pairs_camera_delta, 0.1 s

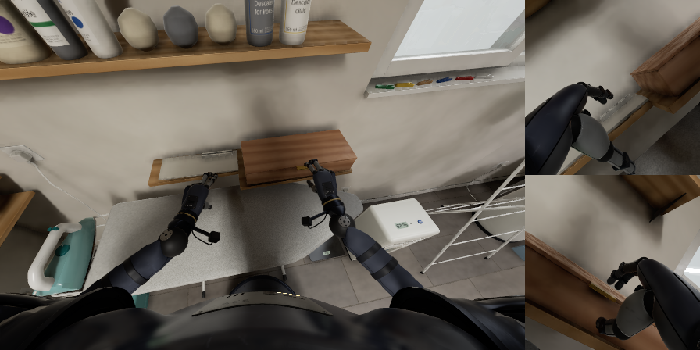R 178 -5 673, -17 -30 94, -12 -94 -33, 54, tips 15 12 124, 24 82 125, 6 82 125, -10 41 65, -21 39 59. L -187 61 645, 10 -7 99, -13 99 8, 96, tips 15 12 123, 24 -106 124, 6 -106 125, -10 -41 66, -21 -39 60. Base. Head 0 54. Camera 1602, 0 -58 -81

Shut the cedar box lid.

R: position x=+8 y=+12 z=-6 rotation rx=-1.5 ry=-0.1 rz=-1.1 grip=+10 thumb thumb_x=+0 thumb_y=-5 thumb_z=+0 index index_x=-1 index_y=+5 index_z=+0 middle middle_x=+0 middle_y=+5 middle_z=+0 ring ring_x=+0 ring_y=+0 ring_z=+0 little little_x=+0 little_y=+0 little_z=+0 | L: position x=+0 y=+0 z=+0 rotation rx=-0.1 ry=-0.1 rz=+0.0 thumb thumb_x=+0 thumb_y=-1 thumb_z=+0 index index_x=+0 index_y=+0 index_z=+1 middle middle_x=+0 middle_y=+0 middle_z=+0 ring ring_x=+0 ring_y=+0 ring_z=+0 little little_x=+0 little_y=+0 little_z=+0 | base forward=+0 left=+0 turn_left=+0.0
